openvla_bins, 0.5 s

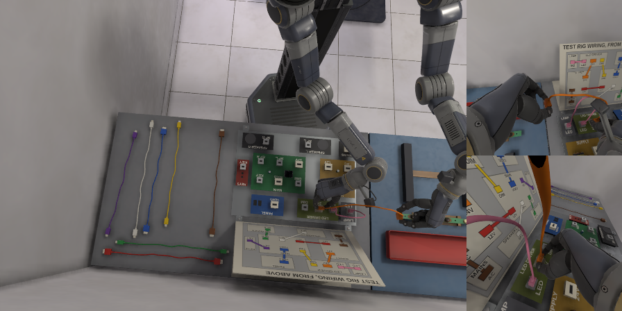R 310 180 1145, -9 65 75, -100 -8 -5, 8, tips 16 30 124, 16 60 125, 6 45 63, -10 43 56, -22 42 51. L 512 184 976, -59 25 77, -9 -97 24, 9, tips 15 -29 124, 15 -61 126, 7 -45 63, -10 -43 56, -22 -42 51. Base. Camera 1206, 1 -24 -97

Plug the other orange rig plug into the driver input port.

128 128 131 128 130 128 0 128 137 123 130 119 122 128 128 128 128 128 128 128 128 128 128 128 128 128 128 128 0 128 128 128 128 128 128 128 128 128 128 128 128 128 128 128 128 128 128
